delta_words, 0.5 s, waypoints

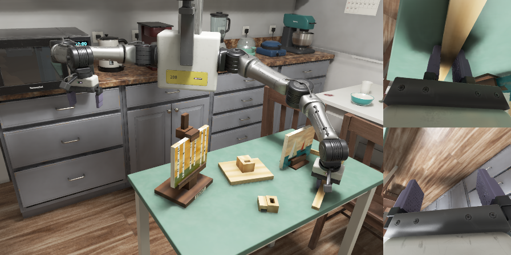R -386 406 1040, 0 100 0, -99 0 11, 94. L 514 637 881, 14 97 22, -84 0 54, 23. Base. Camera 654, 2 43 90, 100 -4 0

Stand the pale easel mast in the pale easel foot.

R up 2 L left 6 up 60 away 9 close 10 B500500500
